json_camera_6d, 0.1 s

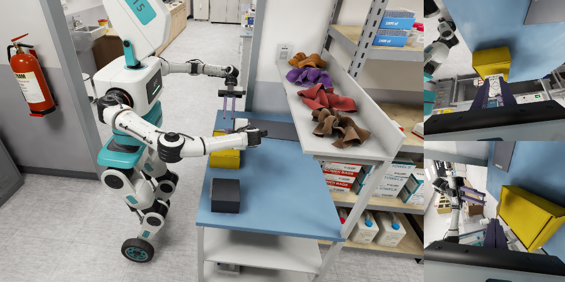R 73 -48 1161, -29 -13 95, -6 99 12, 0. L 86 -127 1297, -9 97 -24, 99 8 -7, 28. Base. Camera 1621, 2 -81 -58
{"right": {"position": [0.073, -0.048, 1.161], "rotation": [0.954, 0.025, 0.300, -0.064, 0.991, 0.121], "gripper": 0.000}, "left": {"position": [0.086, -0.127, 1.297], "rotation": [0.047, 0.249, 0.967, 0.995, 0.075, -0.068], "gripper": 0.028}, "base": [0.000, 0.000, 0.000]}

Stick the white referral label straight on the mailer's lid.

{"right": {"position": [0.072, -0.039, 1.165], "rotation": [0.955, 0.027, 0.296, -0.065, 0.991, 0.120], "gripper": 0.000}, "left": {"position": [0.084, -0.111, 1.288], "rotation": [0.047, 0.250, 0.967, 0.995, 0.076, -0.068], "gripper": 0.028}, "base": [0.000, 0.000, 0.000]}
